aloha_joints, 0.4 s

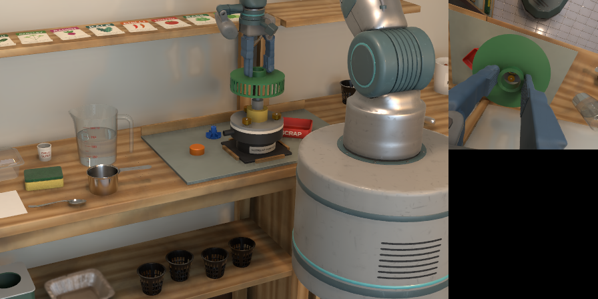R joints -14 44 88 0 47 -3, 632 153 246, 1 1 -100, -30 95 0, 45. Torso joints 326. Base. Camera -1252 515 867, 90 -14 -41, -15 -99 2
[-0.248, 0.766, 1.538, 0.004, 0.826, -0.057, 0.50, 0.326, 0.000, 0.000, 0.000]

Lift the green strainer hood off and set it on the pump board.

[-0.328, 0.712, 1.680, 0.003, 0.740, 0.022, 0.38, 0.326, 0.000, 0.000, 0.000]
